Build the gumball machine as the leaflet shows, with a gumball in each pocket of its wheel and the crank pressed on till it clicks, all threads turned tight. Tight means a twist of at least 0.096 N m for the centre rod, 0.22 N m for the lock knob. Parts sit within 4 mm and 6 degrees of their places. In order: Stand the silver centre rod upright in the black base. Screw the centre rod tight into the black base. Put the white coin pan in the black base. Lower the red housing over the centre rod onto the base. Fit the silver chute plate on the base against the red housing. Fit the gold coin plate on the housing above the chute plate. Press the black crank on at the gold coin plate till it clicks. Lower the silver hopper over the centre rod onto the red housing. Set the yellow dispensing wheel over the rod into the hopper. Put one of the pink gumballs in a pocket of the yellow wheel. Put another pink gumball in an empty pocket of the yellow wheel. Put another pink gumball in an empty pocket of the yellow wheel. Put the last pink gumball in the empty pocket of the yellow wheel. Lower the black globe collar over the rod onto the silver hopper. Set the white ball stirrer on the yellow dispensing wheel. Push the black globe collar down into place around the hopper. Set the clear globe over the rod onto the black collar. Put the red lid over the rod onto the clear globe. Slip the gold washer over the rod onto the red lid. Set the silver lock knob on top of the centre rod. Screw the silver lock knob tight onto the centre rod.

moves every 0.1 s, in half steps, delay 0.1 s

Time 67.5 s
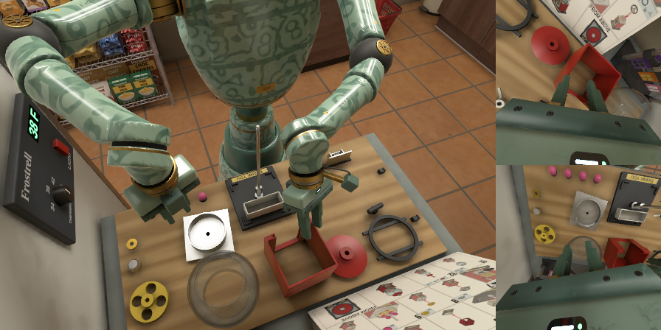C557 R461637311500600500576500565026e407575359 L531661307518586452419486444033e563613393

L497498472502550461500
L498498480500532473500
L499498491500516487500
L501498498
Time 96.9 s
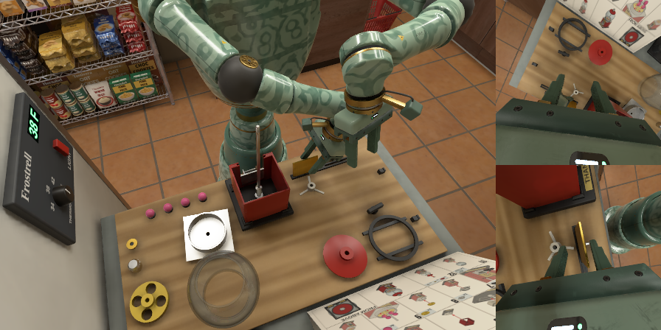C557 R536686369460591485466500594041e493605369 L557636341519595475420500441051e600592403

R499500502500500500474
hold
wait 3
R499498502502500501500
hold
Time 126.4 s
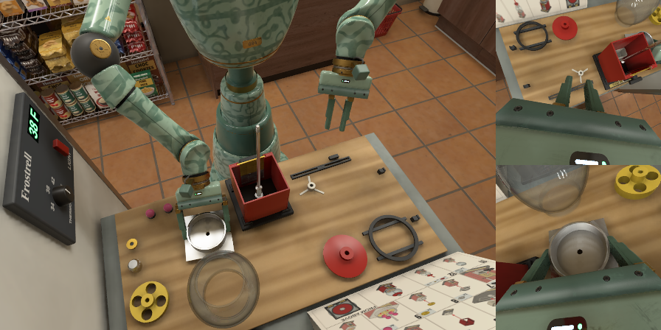C557 R466691320513569428402499482101e417599384 L548645368488582444402500521024e594553437

R500500500
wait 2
R500470500
R499438502
R494408513500498500500
R487392527500496500500e427440506
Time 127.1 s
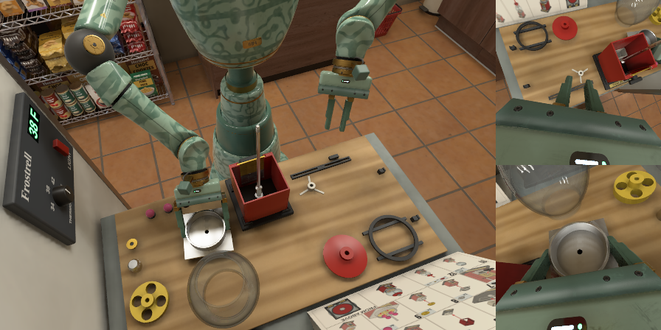C557 R466683320512569429402499482101e412592383 L548645368488582444402500521024e594553437

R486380536500494500500e422436513
R492376537499492497500e432432516
R504374541499492497500
R514376542500492500500
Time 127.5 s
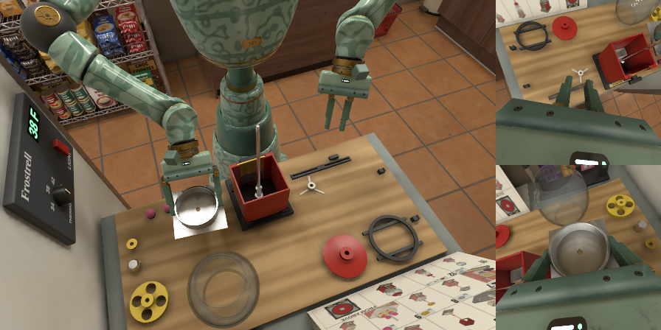C557 R464659328516569429403499477101e397578386 L548645368488582444402500521024e594553437

R523376545500492500500
R527378547500492500500
R529376547500494500500
R529378547500494500500e490438511
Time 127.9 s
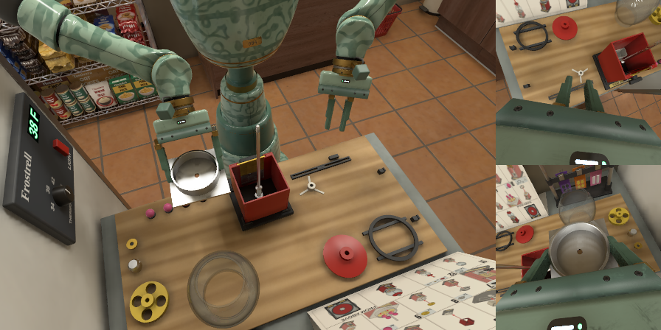C557 R468634337520570431404499472101e392566389 L548645368488582444402500521024e594553437

R527380547498492499500e491438514
R521392545498494499500e493442515
R514416534501496498500
R510444522500496500500
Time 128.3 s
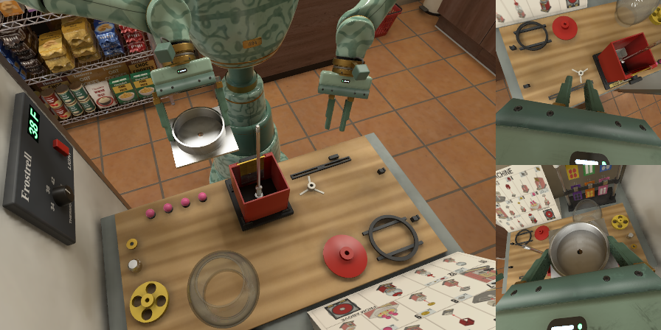C557 R473612346523569432405500468101e390555392 L548645368488582444402500521024e594553437

R505470510
hold
hold
hold
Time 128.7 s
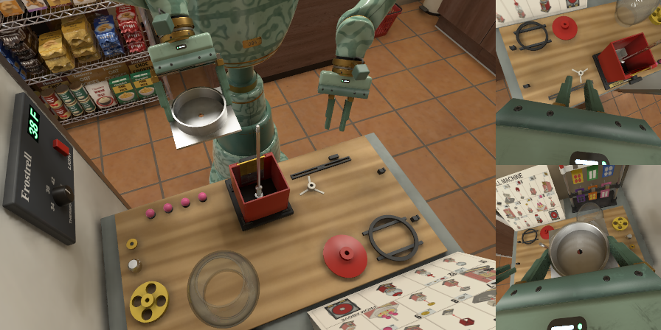C557 R474607348523570432406499467101e390553392 L548645368488582444402500521024e594553437

hold
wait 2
R528498498
R558500496
R583500495
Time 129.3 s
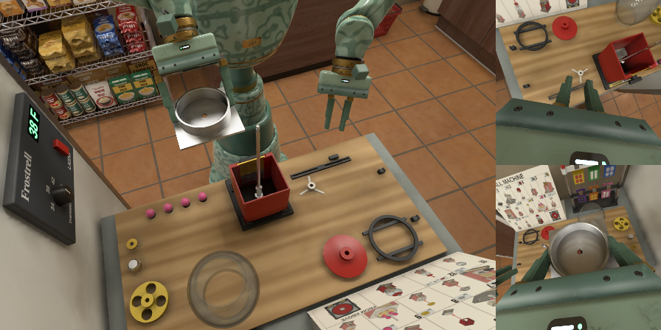C557 R479607348523570432406500467101e396552389 L548645368488582444402500521024e594553437

R590500493
R590500495500500500500
R582502495
R554510496
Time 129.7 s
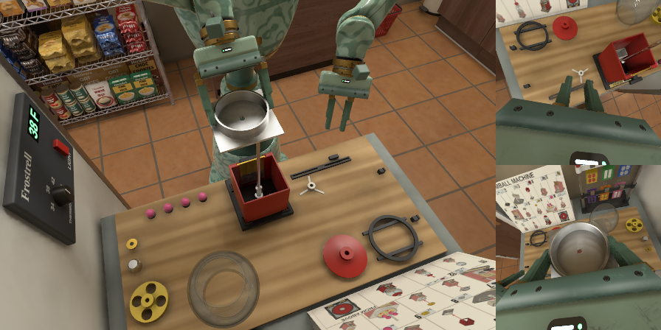C557 R498608346523570432405499467101e415549383 L548645368488582444402500521024e594553437

R525518500
R506512502
R499504502
hold
